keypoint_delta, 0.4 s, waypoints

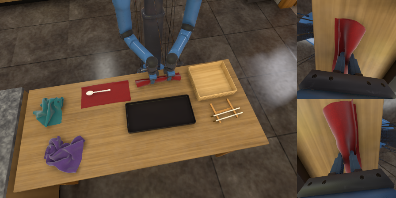R 5 1098 693, 0 100 0, -19 0 98, 22. L 132 1098 719, -1 100 0, 18 0 -98, 16. Base. Camera 1121, -2 90 44, 100 2 0

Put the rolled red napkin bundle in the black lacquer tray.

R500475500499500505501500495 L499475499501500506503500498 B500499500
